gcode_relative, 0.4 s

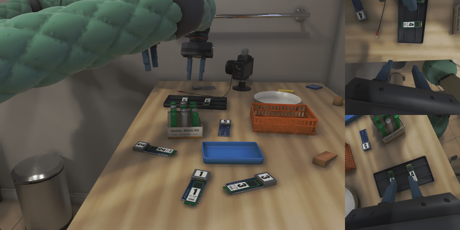R 853 180 102, -27 -29 -92, -73 69 0, 32. L 733 296 132, 8 -7 -99, -75 -67 -1, 53. Base. Camera 326 -696 359, 41 83 -37, 89 -45 -2

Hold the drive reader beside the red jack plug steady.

T1 G91 G1 X-14.4 Y30.9 Z-50.8 A-0.8 B0.8 C7.9 S32.0
T2 G91 G1 X-5.8 Y14.6 Z0.3 A-8.4 B-7.7 C23.1 S53.0
M100 (base) 0.0 -0.1 -0.1
